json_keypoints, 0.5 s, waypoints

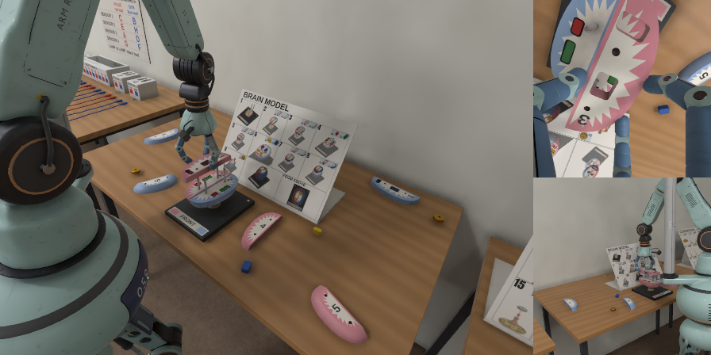R 208 328 156, -2 0 -100, -66 75 1, 61, tips 0 -47 147, 28 16 146, -31 18 146. Base. Camera 273 -392 598, 14 80 -58, 99 -14 4
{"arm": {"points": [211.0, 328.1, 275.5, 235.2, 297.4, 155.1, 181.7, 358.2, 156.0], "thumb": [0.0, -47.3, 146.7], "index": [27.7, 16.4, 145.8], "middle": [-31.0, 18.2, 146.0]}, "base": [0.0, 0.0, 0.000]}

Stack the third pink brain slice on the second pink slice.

{"arm": {"points": [210.3, 327.7, 267.5, 230.4, 303.2, 147.2, 186.6, 352.4, 147.9], "thumb": [0.0, -30.5, 143.5], "index": [23.5, 7.3, 143.7], "middle": [-25.8, 7.1, 143.1]}, "base": [-0.1, 0.4, 0.000]}
